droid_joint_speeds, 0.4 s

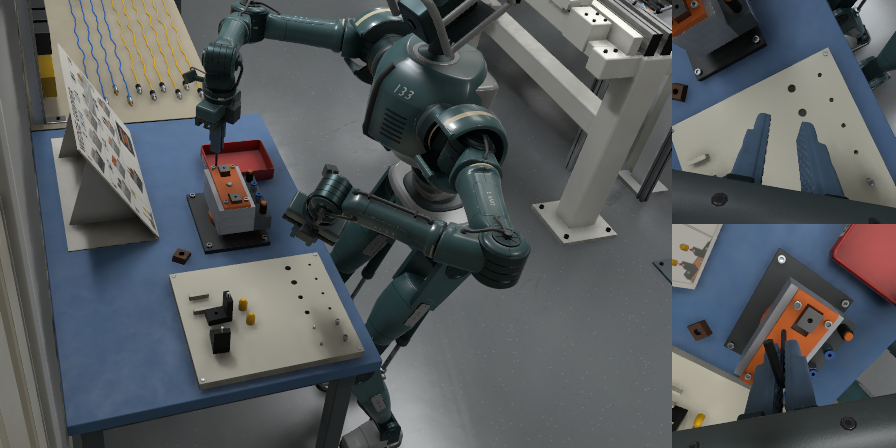R joints 91 25 -79 92 -89 101 -69, 472 -75 178, 0 0 -100, -70 -72 0, 5. L joints 103 75 -100 122 115 -69 -87, 369 220 156, 0 -48 -88, -77 56 -31, 24. Torso joints 412. Base. Camera 821 1250 1155, -34 -68 -65, -93 34 13

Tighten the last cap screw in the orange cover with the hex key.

[-0.04, 0.15, 0.02, 0.09, -0.03, 0.00, -1.99, 1.00, 0.00, 0.00, 0.00, 0.00, 0.00, 0.00, 0.00, 0.78, 0.000, 0.000, 0.000, 0.000]
